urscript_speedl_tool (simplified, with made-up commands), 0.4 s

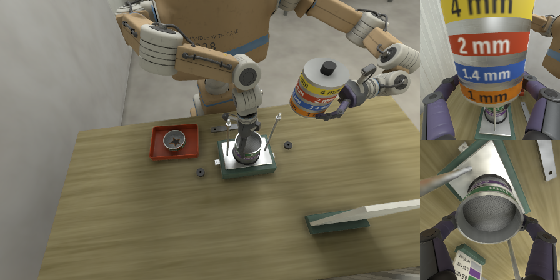R 106 625 342, 13 99 -6, 46 -1 89, 92, tips 0 -56 146, 0 53 147. L 260 424 359, -98 0 -22, -22 0 98, 91, tips 0 56 146, 0 -52 147. Base. Camera 774, -5 87 50, 100 6 0

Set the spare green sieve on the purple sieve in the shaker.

right: speedl(in_tool([0.004, 0.001, 0.015, 0.00, 0.00, 0.00]), a=5)
right: rq_move(98)
right: set_thumb([0.000, -0.015, 0.001])
right: set_index([0.000, 0.021, 0.004])
left: speedl(in_tool([0.000, 0.000, 0.000, 0.00, 0.00, 0.00]), a=5)
left: rq_move(101)
left: set_thumb([0.000, 0.000, 0.000])
left: set_index([0.000, 0.000, 0.000])
set_base([0.000, 0.000, 0.000])
